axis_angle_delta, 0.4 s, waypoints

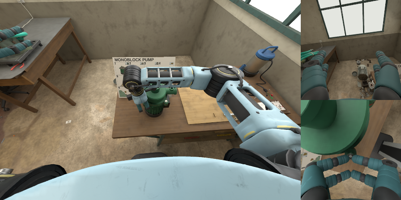R 403 20 196, 8 -9 -99, -96 -29 -5, 4, tips 19 -11 109, 19 10 109, -19 7 107, -19 -7 107. L 477 426 527, 100 4 -7, 3 -99 -14, 112, tips 19 66 131, 19 -66 131, -19 -66 131, -19 66 131. Base. Camera 123 -3 675, 53 -4 -84, -8 -100 0

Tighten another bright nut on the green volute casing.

right position: -1.1 -1.0 -0.1; rotation: -0.09 0.08 0.99 47.7; gripper: 0.9; thumb: 0.0 -0.2 0.0; index: 0.0 0.2 0.1; middle: 0.0 0.5 0.1; ring: 0.0 -0.4 0.1
left position: 0.0 0.0 0.0; index: 0.0 0.0 0.0; middle: 0.0 0.0 0.0
base: 0.0 0.0 0.0
